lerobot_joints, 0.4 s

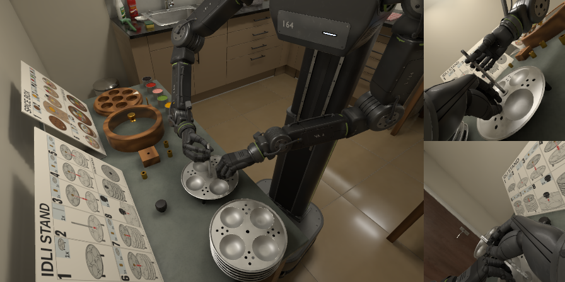R joints 34 45 -86 76 19 45 114, 416 -83 142, -26 96 -4, 96 26 0, 2, tips 13 32 104, 18 46 106, 4 47 106, -11 48 102, -24 42 92. L joints -13 3 -34 94 -21 -19 18, 390 -46 44, 37 -21 -90, -79 44 -43, 1, tips 13 -33 104, 20 -46 105, 5 -47 106, -8 -34 56, -18 -33 50. Torso joints 921. Base. Camera 746 297 632, -50 -55 -67, -72 69 -2
{"right_j1.pos": 33.9, "right_j2.pos": 44.7, "right_j3.pos": -85.9, "right_j4.pos": 76.3, "right_j5.pos": 18.9, "right_j6.pos": 45.4, "right_j7.pos": 113.6, "right_grip.pos": 3, "right_thumb_x.pos": 13.0, "right_thumb_y.pos": 31.5, "right_thumb_z.pos": 104.4, "right_index_x.pos": 18.3, "right_index_y.pos": 45.8, "right_index_z.pos": 106.0, "right_middle_x.pos": 3.6, "right_middle_y.pos": 46.9, "right_middle_z.pos": 105.6, "right_ring_x.pos": -10.6, "right_ring_y.pos": 48.1, "right_ring_z.pos": 102.4, "right_little_x.pos": -23.8, "right_little_y.pos": 42.4, "right_little_z.pos": 92.0, "left_j1.pos": -13.3, "left_j2.pos": 2.8, "left_j3.pos": -34.4, "left_j4.pos": 93.6, "left_j5.pos": -21.2, "left_j6.pos": -19.4, "left_j7.pos": 17.8, "left_grip.pos": 1, "left_thumb_x.pos": 12.8, "left_thumb_y.pos": -32.9, "left_thumb_z.pos": 103.7, "left_index_x.pos": 19.9, "left_index_y.pos": -46.4, "left_index_z.pos": 105.4, "left_middle_x.pos": 5.0, "left_middle_y.pos": -46.6, "left_middle_z.pos": 105.6, "left_ring_x.pos": -8.4, "left_ring_y.pos": -34.1, "left_ring_z.pos": 55.7, "left_little_x.pos": -17.9, "left_little_y.pos": -32.9, "left_little_z.pos": 50.3, "t1.pos": 921.1, "forward.pos": 0.0, "left.pos": 0.0, "turn_left.pos": 0.0}

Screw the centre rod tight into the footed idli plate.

{"right_j1.pos": 31.8, "right_j2.pos": 45.5, "right_j3.pos": -83.9, "right_j4.pos": 78.3, "right_j5.pos": 20.9, "right_j6.pos": 43.4, "right_j7.pos": 111.2, "right_grip.pos": 0, "right_thumb_x.pos": 17.0, "right_thumb_y.pos": 61.5, "right_thumb_z.pos": 87.4, "right_index_x.pos": 16.3, "right_index_y.pos": 25.8, "right_index_z.pos": 96.0, "right_middle_x.pos": 3.6, "right_middle_y.pos": 35.9, "right_middle_z.pos": 100.6, "right_ring_x.pos": -9.8, "right_ring_y.pos": 43.5, "right_ring_z.pos": 100.4, "right_little_x.pos": -22.7, "right_little_y.pos": 39.6, "right_little_z.pos": 92.0, "left_j1.pos": -13.3, "left_j2.pos": 2.7, "left_j3.pos": -34.2, "left_j4.pos": 92.6, "left_j5.pos": -21.4, "left_j6.pos": -18.8, "left_j7.pos": 17.8, "left_grip.pos": 20, "left_thumb_x.pos": 12.4, "left_thumb_y.pos": -17.2, "left_thumb_z.pos": 107.1, "left_index_x.pos": 19.7, "left_index_y.pos": -46.9, "left_index_z.pos": 105.2, "left_middle_x.pos": 5.5, "left_middle_y.pos": -46.5, "left_middle_z.pos": 105.4, "left_ring_x.pos": -8.5, "left_ring_y.pos": -34.4, "left_ring_z.pos": 55.7, "left_little_x.pos": -17.3, "left_little_y.pos": -32.4, "left_little_z.pos": 50.4, "t1.pos": 920.7, "forward.pos": -0.2, "left.pos": -0.1, "turn_left.pos": 0.0}
